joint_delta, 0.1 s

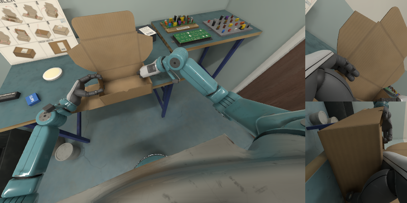R joints 44 29 -30 107 53 -63 -62, 592 -120 805, 63 1 -78, 4 100 4, 5, tips 14 38 123, 21 57 123, 5 57 124. L joints 26 30 -19 96 119 -35 -1, 550 106 860, -3 -100 -3, -99 4 -14, 61, tips 20 -10 125, 21 -86 126, 6 -86 125. Torso joints 184. Base. Camera 185 -22 1219, 48 -17 -86, -33 -94 0

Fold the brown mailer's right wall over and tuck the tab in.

R493498496489498511492495t502511497i500498499m500493497 L500496500492501496496503t495503500i500500500m498500500 B500500500
